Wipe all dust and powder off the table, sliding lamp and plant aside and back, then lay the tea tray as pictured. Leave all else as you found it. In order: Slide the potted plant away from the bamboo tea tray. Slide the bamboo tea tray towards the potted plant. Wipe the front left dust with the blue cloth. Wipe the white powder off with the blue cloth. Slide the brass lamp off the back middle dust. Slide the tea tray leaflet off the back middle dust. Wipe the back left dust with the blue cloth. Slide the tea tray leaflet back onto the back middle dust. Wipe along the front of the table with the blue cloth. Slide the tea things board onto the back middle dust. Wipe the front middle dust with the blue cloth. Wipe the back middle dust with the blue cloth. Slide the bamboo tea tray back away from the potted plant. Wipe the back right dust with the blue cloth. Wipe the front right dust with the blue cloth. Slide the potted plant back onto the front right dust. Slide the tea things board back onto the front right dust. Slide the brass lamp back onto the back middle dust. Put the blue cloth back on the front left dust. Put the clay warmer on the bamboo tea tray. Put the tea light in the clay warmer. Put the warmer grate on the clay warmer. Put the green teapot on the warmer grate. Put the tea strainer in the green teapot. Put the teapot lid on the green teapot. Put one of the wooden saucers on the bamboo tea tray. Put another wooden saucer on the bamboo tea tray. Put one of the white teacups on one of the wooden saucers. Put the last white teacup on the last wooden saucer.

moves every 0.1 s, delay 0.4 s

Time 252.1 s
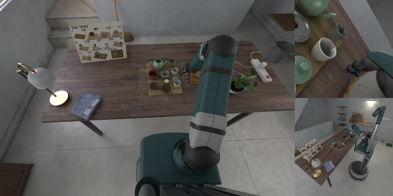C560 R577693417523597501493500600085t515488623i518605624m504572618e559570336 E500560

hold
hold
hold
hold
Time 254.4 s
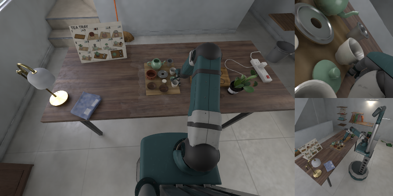C560 R562709418516599502492500600071t514487623i513603624m506544575e554582343 E500560

R460499502499500505500i503503499
R459499501499500505500
R459500501500499505500i504504499
R459500502500499505500
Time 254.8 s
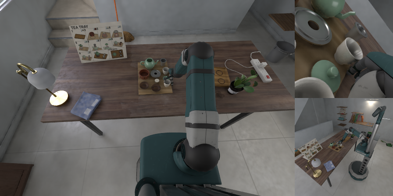C560 R547709419509600501493500600071t515488623i514605624m506544575e547581343 E500560

R459500502500500505500
R459499502500500505500
R459499502500499505500
R460499502500499505500i502501500
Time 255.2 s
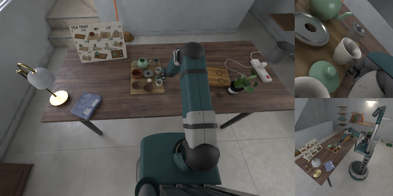C560 R530709420501600500493500600072t515488623i516606623m506544575e538582344 E500560

R460499502500499505500
R460499501500500505500i501500500
R460499501500500505500
R460500501500499505500
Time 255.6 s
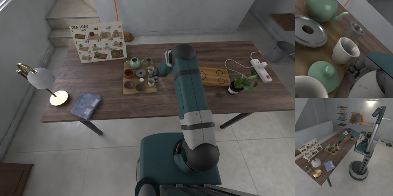C560 R514709421494600500493500600072t515488623i516607623m506544575e531584343 E500560

R460500502500499505500t500500499
R460500502500500505500
R460499501500500505500i502500500
R460499501500499505500t503499500
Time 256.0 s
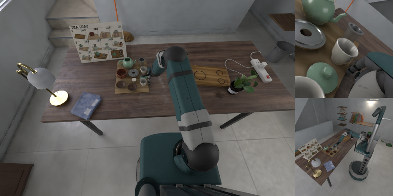C560 R501709421488599499493500600072t515488623i515606623m506544575e525585343 E500560

R461500501500499504500t503501500
R461500501500500505500t503503501
R462499501500500505500t501504501
R464500501500500504500t501505501
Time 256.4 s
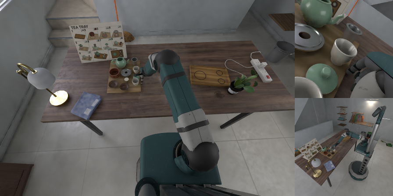C560 R483709422480598498493500600072t515488622i515606623m506544575e517590342 E500560

R471500501500500504500i502500500
R478500500
R488499500
Ri502499500
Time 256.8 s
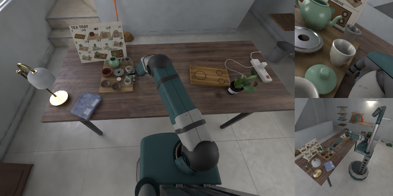C560 R468709423474597498493501600068t516491623i515606623m506544575e510594341 E500560

Rt501500500i502498501
Ri502496501
Ri502495502
R498500499i502493502
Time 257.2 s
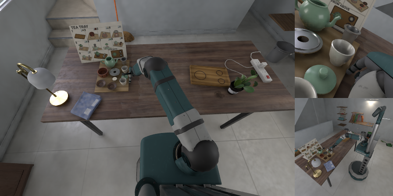C560 R463709423472596497493501600066t516493623i515605623m506544575e508596340 E500560

Ri502492503
Ri502492502
Rt500501500i502492502
hold
Ri502494502
Rt499497501
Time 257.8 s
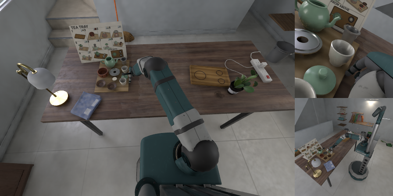C560 R462709424472596498493500600064t516493623i515600625m506544575e508596340 E500560

R497500498500499500500t499496501
Rt499496500
hold
R498501499i502497500
Rt500499500i502498500
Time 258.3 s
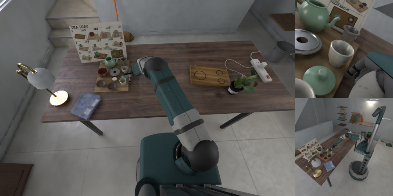C560 R463709424472596498493500600064t515491624i515597626m506544575e508596340 E500560

R498501498
Ri502499501
hold
hold
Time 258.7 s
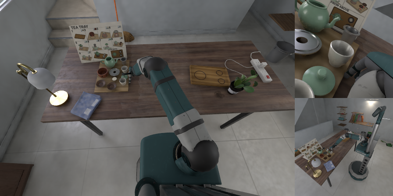C560 R462709424472596498493500600066t515488623i516596626m506544575e508596340 E500560

hold
Ri502499500
hold
Ri502500500
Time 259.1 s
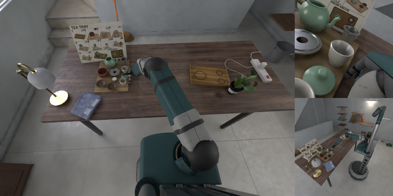C560 R462709424472596498493500600067t515488623i515596626m506544575e508596340 E500560

Ri502500500
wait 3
R505489500500500499500
R512476500500499498500
R512466497500498497500i501502500
R506465493500497497500i498507498
R490474485501494497500i498508498
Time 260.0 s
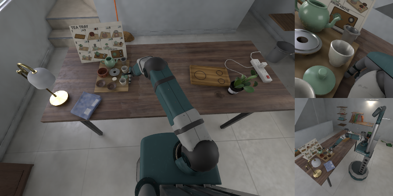C560 R462709424472596498493500600067t515488623i515597626m506544575e508596340 E500560

R475486476501490497500
R464494470501488496500
R459497467501487497500
R457498465501487497500
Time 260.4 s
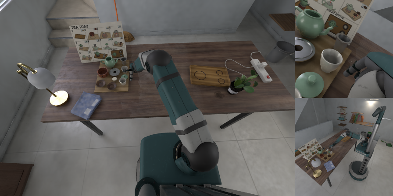C560 R466696422475597498491500600069t515488623i517600625m506544575e511584338 E500560

R457498465502486497500
R457498465502486497500
R457499465502486497500
R456499464502486497500
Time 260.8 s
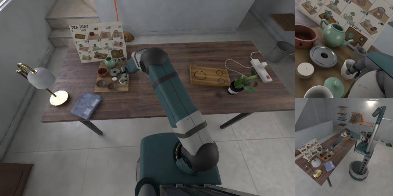C560 R451692409481598496473498596072t515488623i515606624m506544575e503578331 E500560

R456498464502486497500
R456498464502486497500
R457498464502487497500
R457499464502487498500
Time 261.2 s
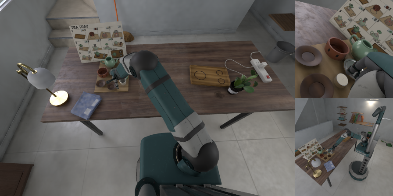C560 R434692395486599496453497588072t515488623i515606624m506544575e494577324 E500560

R457498465503487498500
R457498464503486498500
R457498464503487498500
R458499465502487498500
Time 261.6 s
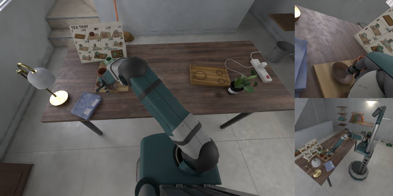C560 R416691380491600497436497577072t515488623i515606624m506544575e486578317 E500560

R460498467502488498500
R469498473502491499500
R479498481502493500500
R489500490
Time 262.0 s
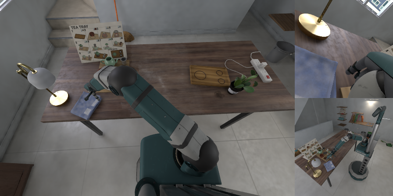C560 R401691368495600499424496565072t515488623i515606624m506544575e480581312 E500560

R496501496500499500500
hold
hold
hold
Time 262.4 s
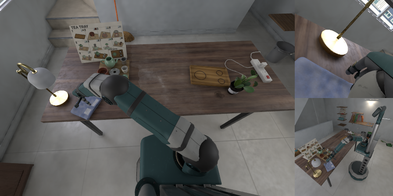C560 R387690356497600502415496552072t515488623i515606624m506544575e474585307 E500560

Ri501500500m500500504
Ri503500500m499501520
Ri504501500m498522541
Ri504502500m498555544
Ri503503499m499553528
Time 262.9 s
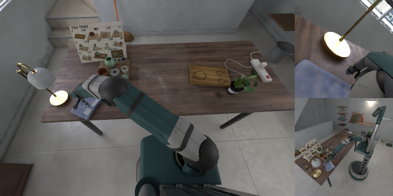C560 R386690356497600502415496552072t515488623i515606624m506544575e474585306 E500560

Rm500536508
Rm500518500
Rm500509499
hold
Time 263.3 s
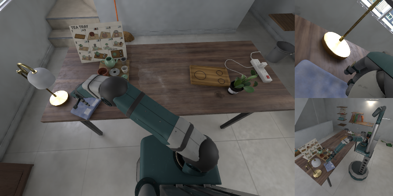C560 R386690356497600502415496552089t515488623i520605624m504579624e474585306 E500560

hold
hold
hold
R500501500
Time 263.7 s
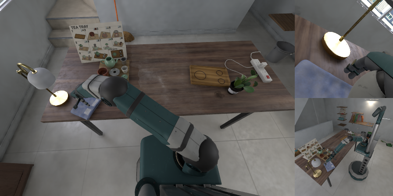C560 R386690356497600502415496552096t515488623i521606624m504606625e474585306 E500560

R500511500501500502500
R499523500503500504500
R499528500503500505500
R499527500
R500523500501500502500
R503519500
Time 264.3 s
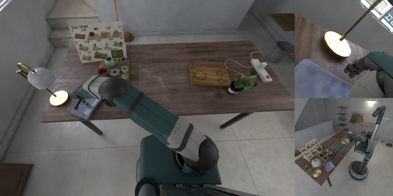C560 R386695356494600504415493552096t515488623i521606624m504606625e473588307 E500560

R515511500500501500500
R530504501500503500500
R546503502500504500500
R554503502500505500500
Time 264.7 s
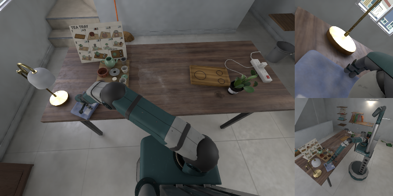C560 R386705356491599506415489552096t515488623i521606624m504606625e472595308 E500560

R558503502500506500500
R559503503500506500500
R559503503500507500500
R558503503500507500500t498498499
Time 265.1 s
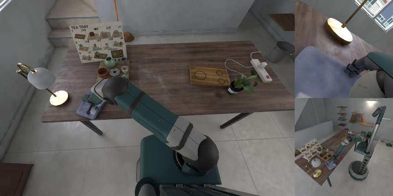C560 R402705357491599506418490557096t516489623i521606624m504606625e476586310 E500560

R559503503500507500500
R560503505500508499500
R559503506500509500500
R559503506500509500500
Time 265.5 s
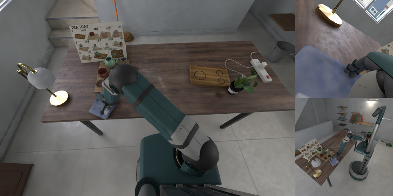C560 R423705358491599506424489564096t516489623i521606624m504606625e482578313 E500560

R559502506501510500500
R559503507501510500500
R558503507500511500500
R559503507500512499500t497501499
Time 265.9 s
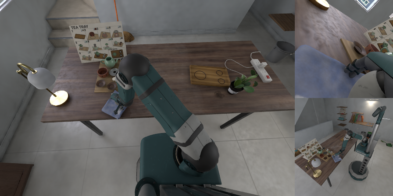C560 R447705360492599507432490573096t516487623i521606624m504606625e490572318 E500560

R560502507501512499500
R559502507501512500500t497502499
R559502507501513500500t498503501
R559502506501514500500t498504501
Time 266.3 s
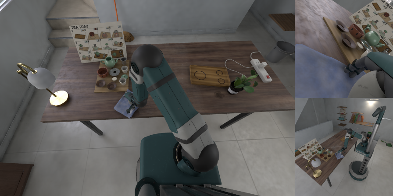C560 R470705362494599508444490582096t516487623i521606624m504606625e500569324 E500560

R560502506501514500500t498505502
R560502506501515499500t498505501
R560502505501515499500t497503501
R559503505501515499500t497501500
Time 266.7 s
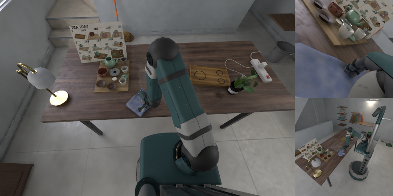C560 R497705365496599509463490592096t516490622i521606624m504606625e515568331 E500560

R560503505501515499500
R560503504501516499500t496500499
R560502503501516500500
R560502502501516499500
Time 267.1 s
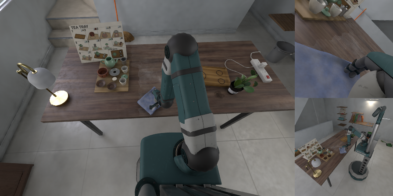C560 R521705367498599510483490598096t517493624i521606624m504606625e530567335 E500560

R560502502501515499500t497502501
R560502502501515499500
R560502501501515499500
R560502501501515499500
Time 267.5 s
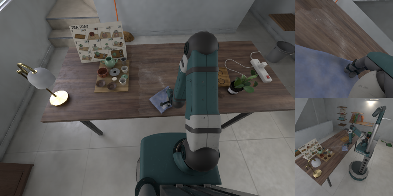C560 R545705369500600510506490599096t515492623i521606624m504606625e547567336 E500560

R560502501501514499500t497502500
R560502500500514499500
R560502500501514499500t498502500
R560502500501513499500
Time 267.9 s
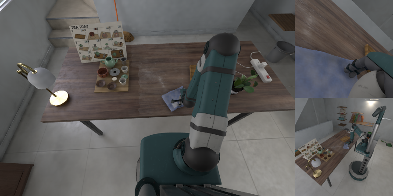C560 R569705370502600510528490596096t515491623i521606624m504606625e562567334 E500560

R560502499501512499500
R560502499501512499500
R560502499501511499500
R559502498500511499500
